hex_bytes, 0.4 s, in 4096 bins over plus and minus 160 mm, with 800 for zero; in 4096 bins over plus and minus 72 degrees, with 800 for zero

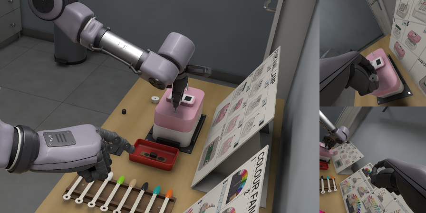R -52 467 527, 44 88 20, 79 -48 37, 0, tips 32 78 95, 26 110 122, 5 41 64, -11 37 59, -27 36 54. L 109 619 1030, 0 100 0, -12 0 -99, 18, tips 14 -30 124, 22 -62 125, 5 -64 125, -12 -43 56, -28 -40 50. Base. Camera 759, 5 53 85, 100 -10 0

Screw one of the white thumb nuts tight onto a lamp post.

800800800800800800FFF8008008008008008008008008008008008008008008007FE8006C3800800800F6D800800800800800800800800800800800800800800800800800800
